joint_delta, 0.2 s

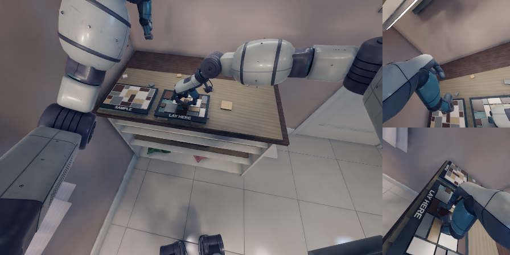R joints 106 43 -101 98 91 -38 -18, 717 -65 48, 0 0 -100, 37 93 -1, 10, tips 24 36 133, 26 77 136, 9 56 79. L joints 85 13 -32 95 23 -107 34, 838 48 336, 0 0 -100, -100 0 0, 33, tips 23 -22 138, 24 -95 140, 9 -54 93. Torso joints 451. Base. Camera 200 -11 614, 54 -9 -84, -16 -99 0

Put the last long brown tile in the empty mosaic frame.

R496499498498493504507490t501507497i501493497m500500500 L500500500500500500500501t500500500i500500500m500500500 B500500500
